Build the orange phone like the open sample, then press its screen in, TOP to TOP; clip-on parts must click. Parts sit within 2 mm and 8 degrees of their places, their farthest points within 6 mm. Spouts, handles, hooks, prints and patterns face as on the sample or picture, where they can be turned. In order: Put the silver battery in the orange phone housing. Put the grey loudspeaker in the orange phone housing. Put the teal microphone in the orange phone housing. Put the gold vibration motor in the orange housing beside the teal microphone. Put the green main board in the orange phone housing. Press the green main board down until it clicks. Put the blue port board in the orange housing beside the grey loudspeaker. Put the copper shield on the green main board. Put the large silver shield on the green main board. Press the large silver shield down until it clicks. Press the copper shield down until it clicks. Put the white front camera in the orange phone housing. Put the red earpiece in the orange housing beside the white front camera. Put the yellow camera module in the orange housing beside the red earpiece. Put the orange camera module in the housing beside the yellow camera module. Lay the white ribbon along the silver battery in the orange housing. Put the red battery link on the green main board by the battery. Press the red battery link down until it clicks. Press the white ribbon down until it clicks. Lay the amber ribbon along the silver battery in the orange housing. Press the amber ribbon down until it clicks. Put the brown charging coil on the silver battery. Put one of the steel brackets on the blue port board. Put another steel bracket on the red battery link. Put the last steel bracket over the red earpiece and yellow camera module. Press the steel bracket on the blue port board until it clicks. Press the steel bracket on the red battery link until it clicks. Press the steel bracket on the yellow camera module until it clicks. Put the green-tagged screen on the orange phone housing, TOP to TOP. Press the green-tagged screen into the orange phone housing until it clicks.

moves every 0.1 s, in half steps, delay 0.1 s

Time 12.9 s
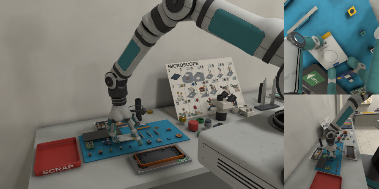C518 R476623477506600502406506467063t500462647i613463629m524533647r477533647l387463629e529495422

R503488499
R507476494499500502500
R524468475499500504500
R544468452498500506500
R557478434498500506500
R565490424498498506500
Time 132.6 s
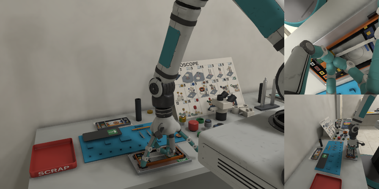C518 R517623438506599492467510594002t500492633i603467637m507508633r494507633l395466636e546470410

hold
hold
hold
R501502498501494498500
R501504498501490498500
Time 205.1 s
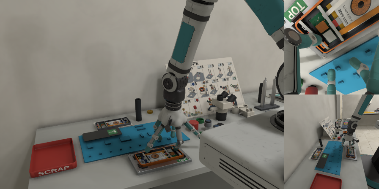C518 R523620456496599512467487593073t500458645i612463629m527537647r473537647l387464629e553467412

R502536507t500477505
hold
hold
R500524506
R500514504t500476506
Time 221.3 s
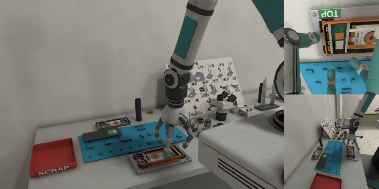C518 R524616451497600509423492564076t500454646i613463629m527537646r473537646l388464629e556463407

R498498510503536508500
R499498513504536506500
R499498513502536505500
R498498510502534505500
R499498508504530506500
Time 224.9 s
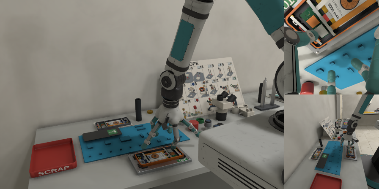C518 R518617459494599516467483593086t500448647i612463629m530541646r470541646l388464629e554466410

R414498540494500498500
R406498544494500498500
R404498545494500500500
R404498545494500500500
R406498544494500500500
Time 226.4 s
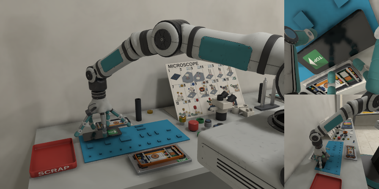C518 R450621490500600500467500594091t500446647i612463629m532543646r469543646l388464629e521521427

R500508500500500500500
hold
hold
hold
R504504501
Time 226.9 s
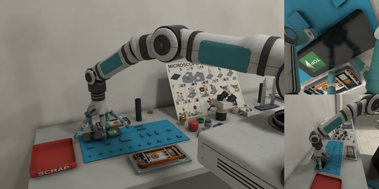C518 R450622490500600500467500594091t500446647i612463629m532543646r469543646l388464629e521523427

R504508501
R503508499
R503504497
R503502497
R503498499
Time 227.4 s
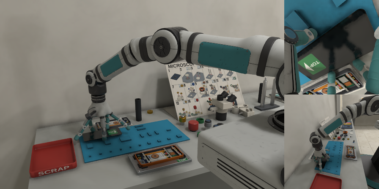C518 R450624490500600500467500594091t500446647i612463629m532543646r469543646l388464629e521524427

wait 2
Rt500509500i502499498m497496500r503496500
Rm497496501r503496501
Rt500508500
R503498499t500508500i502500498m498496501r502496501
Rt500509500i502500498m497495500r503495500
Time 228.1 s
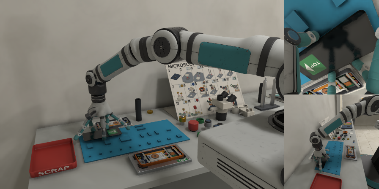C518 R450624490500600500467500594085t500452648i614463628m530542648r470542648l388464629e521524427

Ri502500498
Rr502494499
Rm498494499
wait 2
R503488499
R508474497
R524466481
R543466465
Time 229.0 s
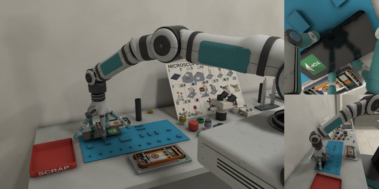C518 R450622490500600500467501594084t500452648i614463628m530542648r470542648l388464629e521522427

R559474452
R573486442
R582494435500500500500
R584496431
R586498430
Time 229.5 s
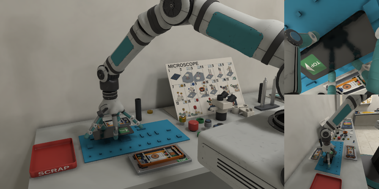C518 R466617477499600500467499594084t500452648i614463628m530542648r470542648l388464629e528495421

R586500430
R586498430
R586498432
R586498432
R584498431
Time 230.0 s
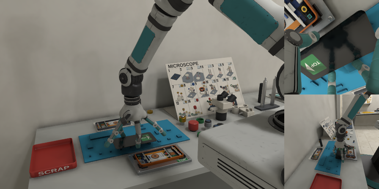C518 R489617458499600501467499594084t500452648i615463628m530542648r470542648l388464629e538477413

R578500436
R567502446
R549504461
R531506475
R518508487
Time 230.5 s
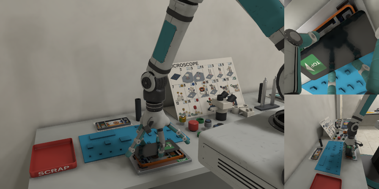C518 R508618443500600500467499594084t500452648i615463628m530542648r470542648l388464629e546468406

R508506495
R503504499
hold
hold
hold
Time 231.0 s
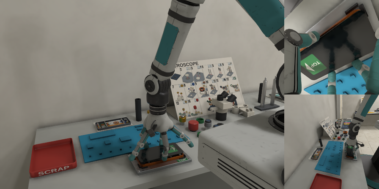C518 R510620441500600500467500594084t500452648i615463628m530542648r470542648l388464629e546468407

R503502499
R503506499
R503508499
R503506499
hold
hold
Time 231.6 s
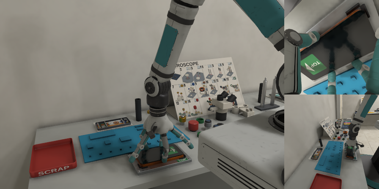C518 R510621441500600500467500594084t500452648i615463628m530542647r470542647l388464629e545469408

Rt500506499m499496499r501496499
Rt500502500i501500499m500499500r500499500
Rt500499500i501500500m500501500r500501500
hold
Rt500499500m501501500r499501500
Rt500499500i500500501
Rt500497500i500499500m503502500r497502500
Rt500495499i499500501m503503500r497503500
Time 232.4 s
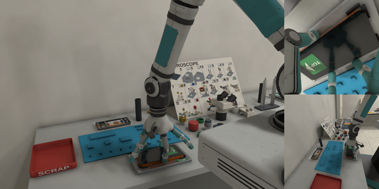C518 R510622441500600500467500594088t500450649i615463627m530544648r470544648l388464629e545469408

Rm502502499r498502499
R502498501t500498498m500500499r500500499
Rt500500499m499498499r501498499
Rt500501499m499497500r501498500
Rm499498500r501498500
hold
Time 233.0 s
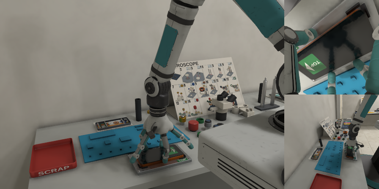C518 R510622442500600500467500594091t500447647i611464631m531543647r469544647l388464629e545469408

hold
R503490499
R502482501502500501500
R497470514509500504500
R490464531517500506500
R486472542521500508500
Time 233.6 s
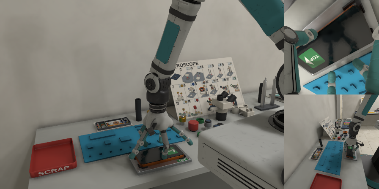C518 R508616445498600507467493594090t500447647i611464631m531543647r469543647l388464629e548466405

R486486544519500507500
R489496534513500505500
R494502521
R498504510
R501506503
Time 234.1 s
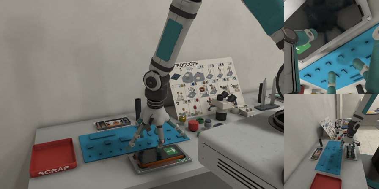C518 R505615453494599516467483593090t500447647i611464631m531543647r469543647l388464629e548467406

R503506499
R503506499
R503506499
R503506499
R503506499
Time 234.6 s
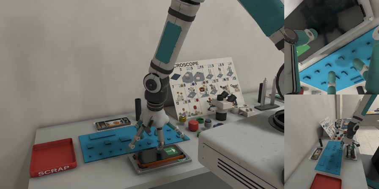C518 R505617453494599516467483593090t500447647i611464631m531543647r469543647l388464629e547468407

R502508501
R502512501
R502514501
R502516501
R501520503t500497502
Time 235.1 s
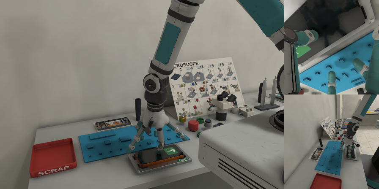C518 R506618453495599514467485593089t500449645i611464631m531543647r469543647l388464629e546468408

R502522505
R502524505t500495503
Rt500494503
R502520507t500492504
R502512507t500490504
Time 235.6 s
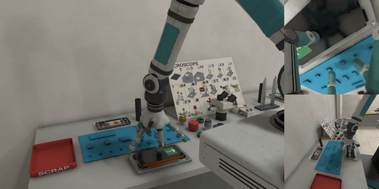C518 R506619452495599512467487593087t500452645i611464631m531543647r469543647l388464629e546469408

R502500507t500489504
R502492505t500489503
R503484503
R504486500t500493500
Rt500502499
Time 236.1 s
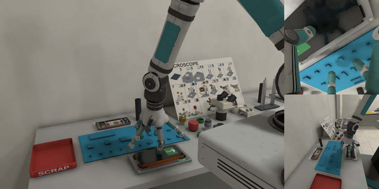C518 R505616453495599515467484593094t500441649i611464631m531543647r469543647l388464629e547468407

Rt500505498
Rt500506498
hold
R501496498
R501486498
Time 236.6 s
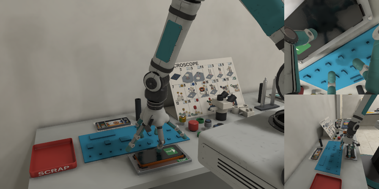C518 R506616453494599516467483593090t500447647i611464631m531543647r469543647l388464629e547467406

R502470501
R502442507
R497422514
R495422519
R493434523
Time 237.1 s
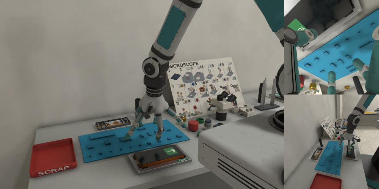C518 R505601456494598516467483593090t500447646i611464631m531543647r469543647l388464629e555460400

R495454519
R498470512
R500484506
R500490504
hold
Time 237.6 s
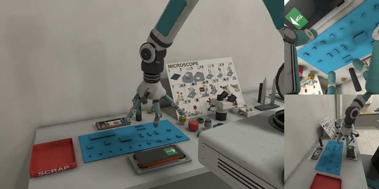C518 R503593459494599516467483593090t500447646i611464631m531543647r469543647l388464629e557459398

hold
hold
hold
hold
hold
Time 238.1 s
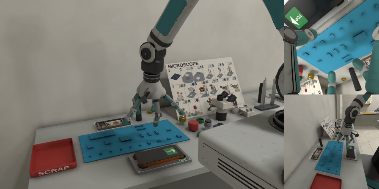C518 R503593459494599516467483593090t500447646i611464631m531543647r469543647l388464629e557459398

hold
hold
hold
hold
hold
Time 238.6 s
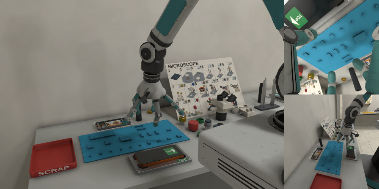C518 R503593459494599516467483593090t500447646i611464631m531543647r469543647l388464629e557459398

done
